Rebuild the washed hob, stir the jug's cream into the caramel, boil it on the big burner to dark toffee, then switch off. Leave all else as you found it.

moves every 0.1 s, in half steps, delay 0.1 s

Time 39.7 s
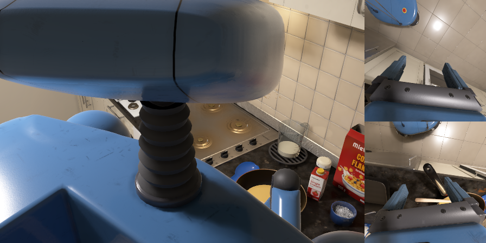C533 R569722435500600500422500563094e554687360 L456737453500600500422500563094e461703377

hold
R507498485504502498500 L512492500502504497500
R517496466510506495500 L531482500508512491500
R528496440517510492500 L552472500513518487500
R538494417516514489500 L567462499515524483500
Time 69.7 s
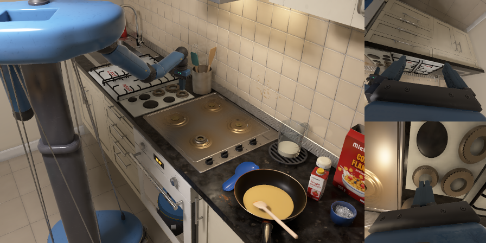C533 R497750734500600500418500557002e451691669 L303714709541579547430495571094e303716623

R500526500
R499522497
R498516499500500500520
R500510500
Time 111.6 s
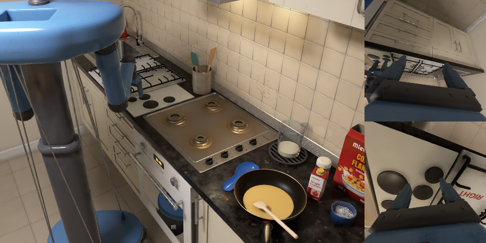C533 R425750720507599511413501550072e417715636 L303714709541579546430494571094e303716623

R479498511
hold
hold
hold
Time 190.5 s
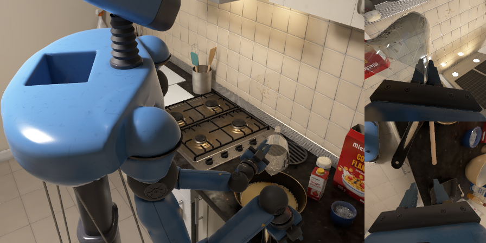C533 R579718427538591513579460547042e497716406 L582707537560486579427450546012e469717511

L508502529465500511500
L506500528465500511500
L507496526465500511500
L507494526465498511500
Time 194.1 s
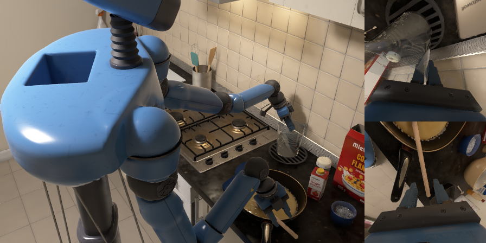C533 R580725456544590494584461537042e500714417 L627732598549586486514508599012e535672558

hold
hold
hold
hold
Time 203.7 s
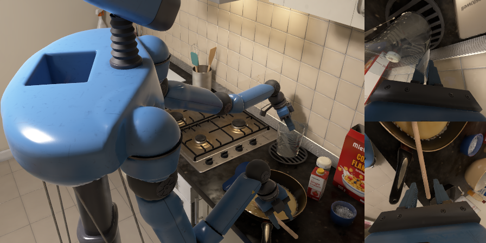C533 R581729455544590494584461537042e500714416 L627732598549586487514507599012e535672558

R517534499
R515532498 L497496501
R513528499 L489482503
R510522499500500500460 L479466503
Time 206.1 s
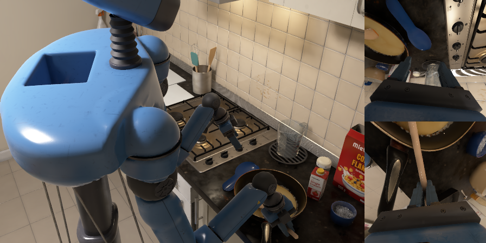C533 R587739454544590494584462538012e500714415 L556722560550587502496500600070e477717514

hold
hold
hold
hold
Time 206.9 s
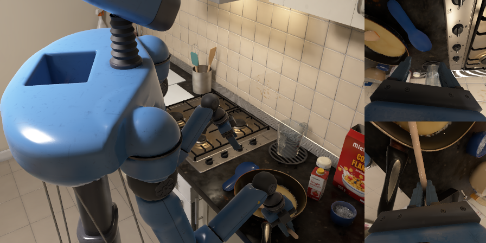C533 R587739454544590494584462538012e500714415 L555722559550587502497500600070e477717514

hold
hold
hold
hold
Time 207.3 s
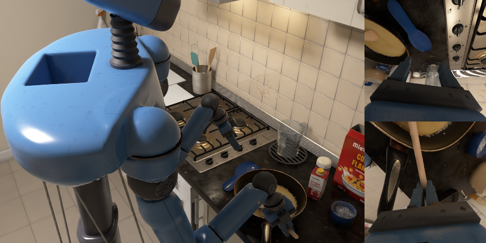C533 R587739455544590494584462538012e500714415 L555722559550587502497500600070e477717514

hold
hold
hold
hold
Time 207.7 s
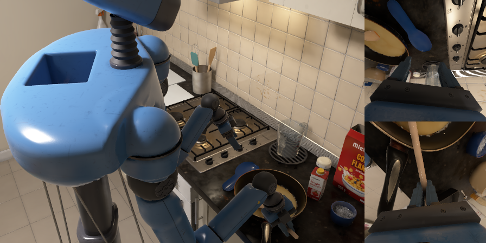C533 R587739455544590494584462538012e500714415 L555722559550587502497500600070e477717514

hold
hold
hold
hold
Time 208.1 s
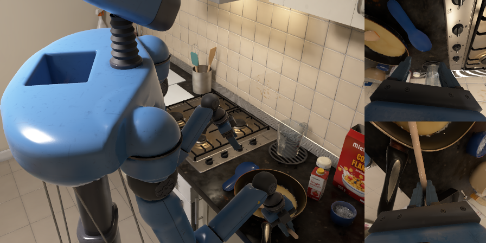C533 R587739454544590494584462538012e500714415 L555722559550587502497500600070e477717514

hold
hold
hold
hold
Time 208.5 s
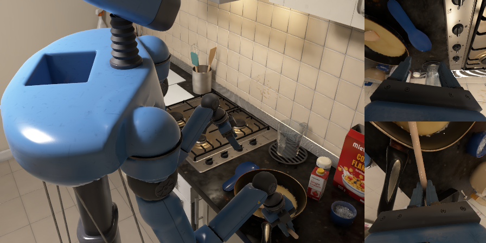C533 R587739455544590494584462538012e500714415 L555722559550587502497500600070e477717514

hold
hold
hold
hold
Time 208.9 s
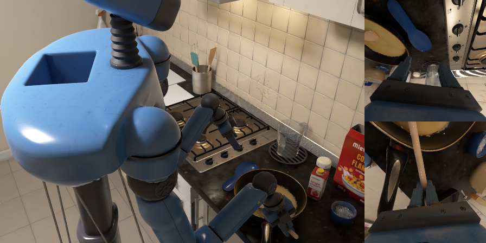C533 R587739454544590494584462538012e500714415 L555722559550587502497500600070e477717514

hold
hold
hold
hold
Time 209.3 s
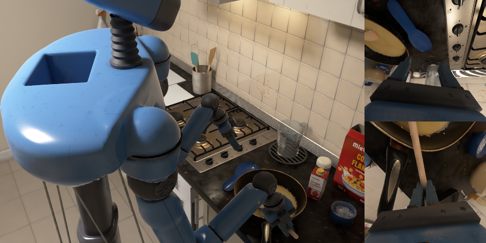C533 R587739455544590494584462538012e500714415 L555722559550587502497500600070e477717514

hold
hold
hold
hold
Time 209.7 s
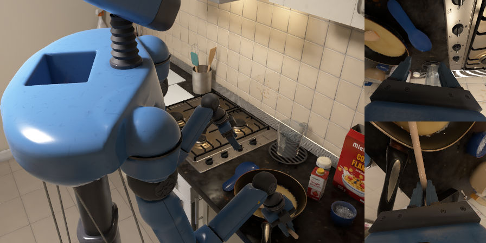C533 R587739455544590494584462538012e500714415 L555722559550587502497500600070e477717514

hold
hold
hold
hold
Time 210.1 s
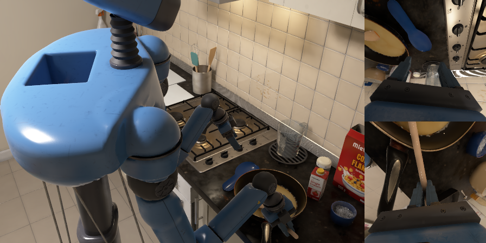C533 R587739454544590494584462538012e500714415 L555722559550587502497500600070e477717514

hold
hold
hold
hold
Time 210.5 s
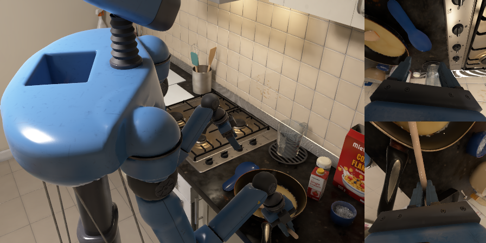C533 R587739454544590494584462538012e500714415 L555722559550587502497500600070e477717514

hold
hold
hold
hold
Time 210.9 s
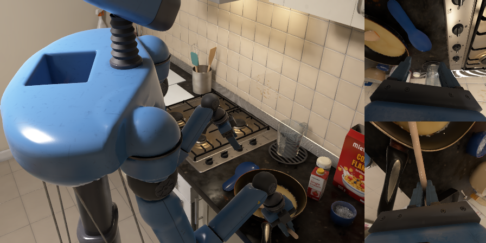C533 R587739454544590494584462538012e500714415 L555722559550587502497500600070e477717514

hold
hold
hold
hold
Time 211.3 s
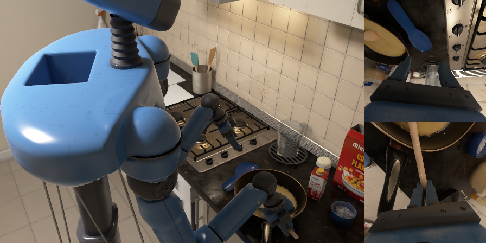C533 R587739454544590494584462538012e500714415 L555722559550587502497500600070e477717514

hold
hold
hold
hold
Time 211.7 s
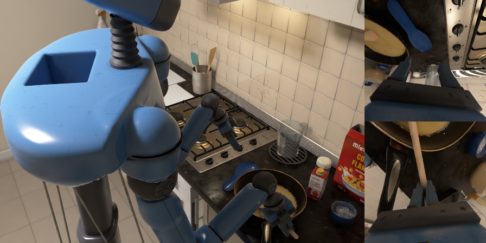C533 R587739454544590494584462538012e500714415 L555722559550587502497500600070e477717514

hold
hold
hold
hold
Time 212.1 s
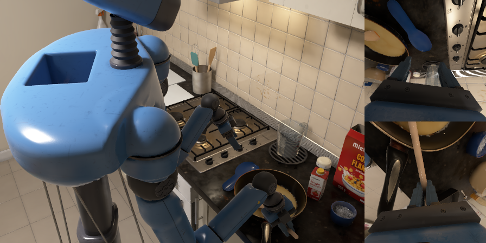C533 R587739454544590494584462538012e500714415 L555722559550587502497500600070e477717514

hold
hold
hold
hold
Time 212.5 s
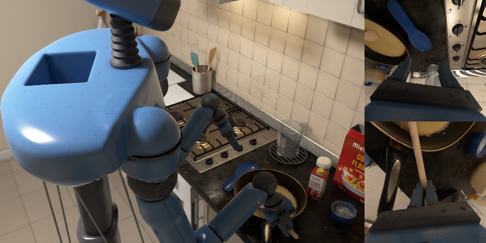C533 R587739455544590494584462538012e500714415 L555722559550587502497500600070e477717514

hold
hold
hold
hold
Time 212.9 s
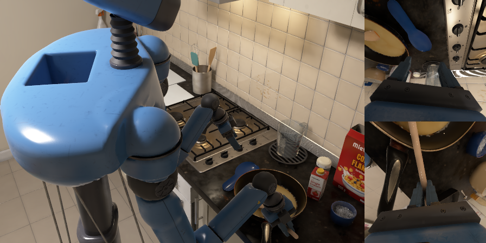C533 R587739454544590494584462538012e500714415 L555722559550587502497500600070e477717514

hold
hold
hold
hold
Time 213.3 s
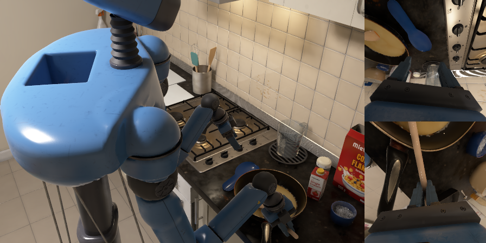C533 R587739454544590494584462538012e500714415 L555722559550587502497500600070e477717514

R520482513492490495500
R540466523485482490500
R547460530482478491500
R549458535482476491500
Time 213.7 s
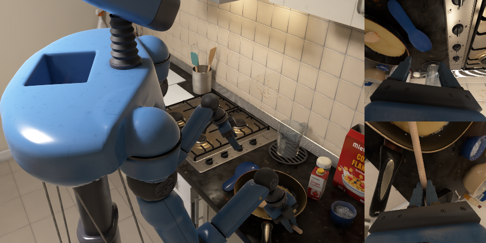C533 R591736457547588492580461546012e503713418 L555722559550587502497500600070e477717514

R547458539481476488500
R544458539481476488500
R540460542481476488500 L498498499
R536462544483478489500
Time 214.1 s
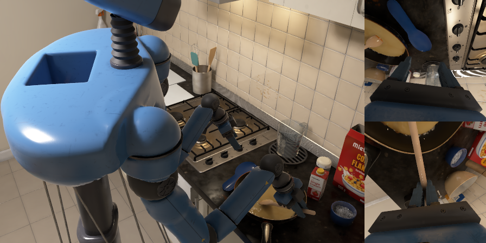C533 R602727465556582489567464565012e511709426 L555722559550587502497500600070e477717514

R534466547483478489500
R531468548482476491500
R526474545482478491500
R511480535486484491500
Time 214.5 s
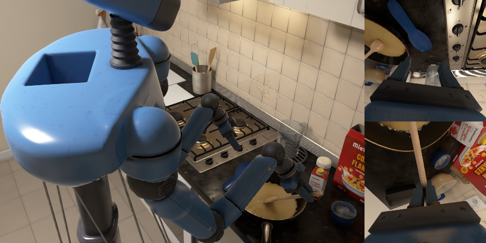C533 R609720474563577488554468578012e516704433 L555722559550587502497500600070e477717514

R465488518493490496500
R424496504
R425498507
R449500520
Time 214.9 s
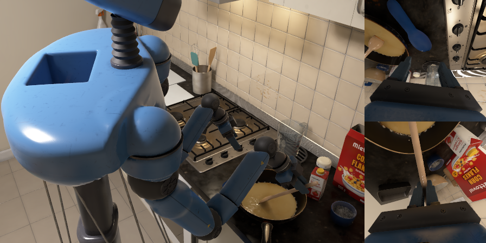C533 R603716481567573489543473586012e512705434 L555722559550587502497500600070e477717514

R485500538500502500500
R515500552
R534502555
R543502544
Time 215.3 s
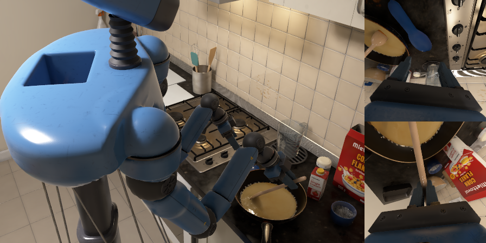C533 R597716486568573488544473586012e511704438 L554722559550587502497500600070e477717514

R545500512
R540498478
R534498441
R534498413
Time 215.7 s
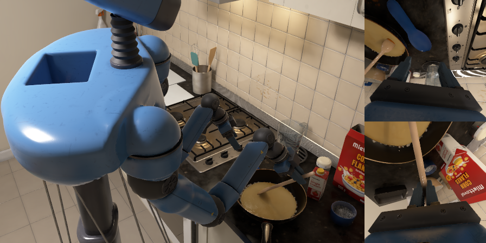C533 R607717493567573488544473586012e517700442 L555722559550587502497500600070e477717514

R539498404
R545500413
R551500445
R553498484
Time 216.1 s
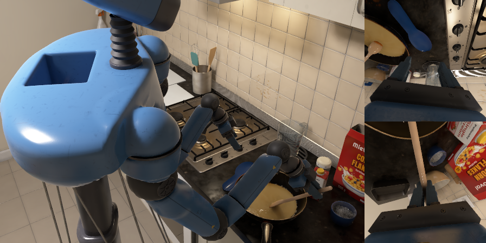C533 R617717472567573489544473586012e519703433 L555722559550587502497500600070e477717514

R547498530
R538498564
R516498581
R490498579
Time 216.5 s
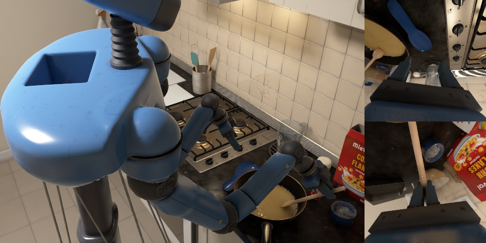C533 R626717474567573488544473586012e527697437 L555722559550587502497500600070e477717514

R467498553
R449498517
R433500475
R428500441
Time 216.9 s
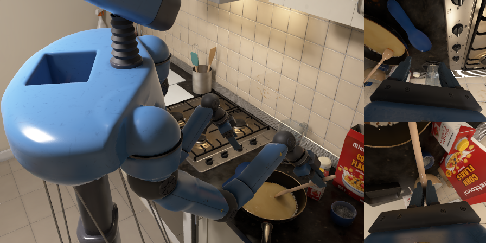C533 R621716488567573488544473586012e525695442 L555722559550587502497500600070e477717514

R430500423
R437500423
R445500444
R453500477
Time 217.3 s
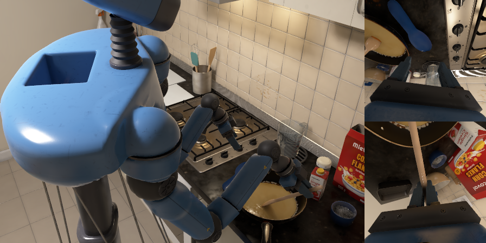C533 R608716475568573489543473586012e513707431 L555722559550587502497500600070e477717514

R462500516
R470500545
R479500560
R495500561
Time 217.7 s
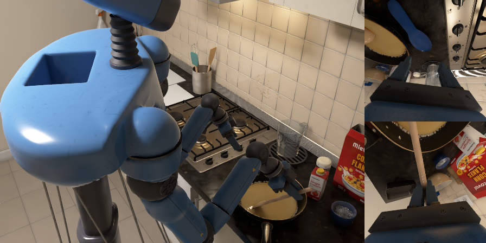C533 R597716475568573488544473586012e508709430 L555722559550587502497500600070e477717514

R519500541
R542498517
R567498490
R586500472
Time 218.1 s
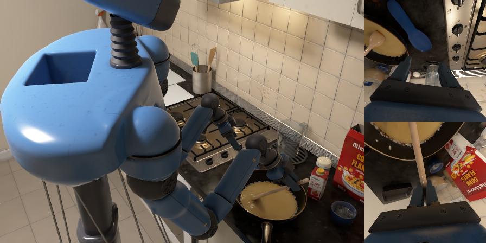C533 R601716484567573488544473586012e512705436 L554722559550587502497500600070e477717514

R596500468
R595498477
R576498503
R549498531
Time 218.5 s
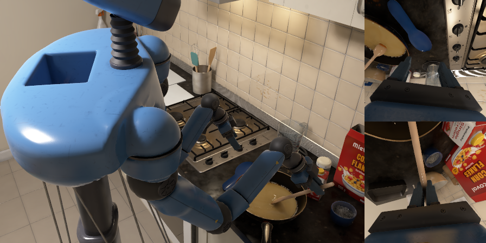C533 R618717479567573488544473586012e523699437 L555722559550587502497500600070e477717514

R510498556
R475498569
R448498564
R434498546
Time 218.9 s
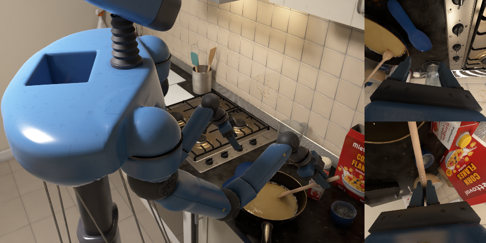C533 R626717487567573488544473586012e527693444 L555722559550587502497500600070e477717514

R438498508
R454500471
R478500434
R499500415
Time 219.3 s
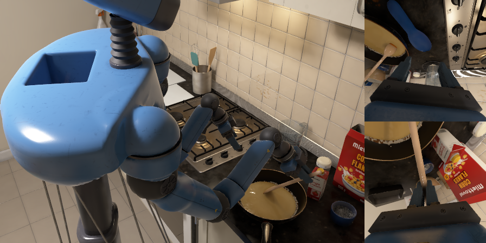C533 R612716492568573489544473586012e520698443 L554722559550587502497500600070e477717514

R504500441
R501500479
R500500500
hold
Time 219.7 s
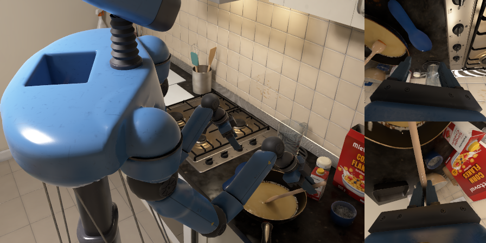C533 R612716480567573489544473586012e518702436 L555722559550587502497500600070e477717514

hold
hold
hold
hold
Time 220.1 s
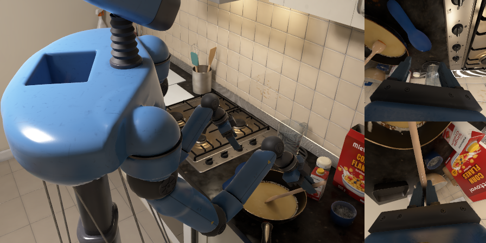C533 R612717481567573488544473586012e518702436 L555722559550587502497500600070e477717514

hold
hold
hold
hold
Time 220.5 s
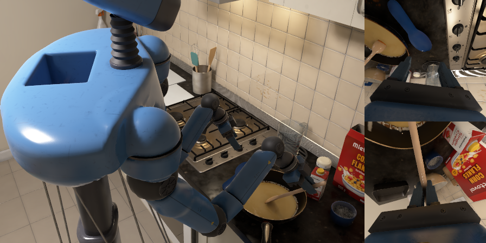C533 R612717480567573488544473586012e518702436 L555722559550587502497500600070e477717514

hold
hold
hold
hold
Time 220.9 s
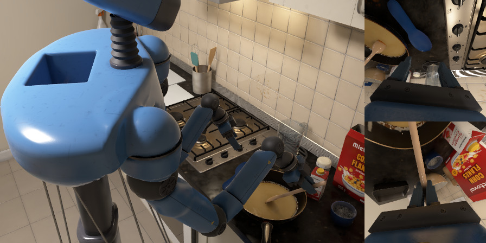C533 R612717480567573488544473586012e518702436 L555722559550587502497500600070e477717514

hold
hold
hold
hold
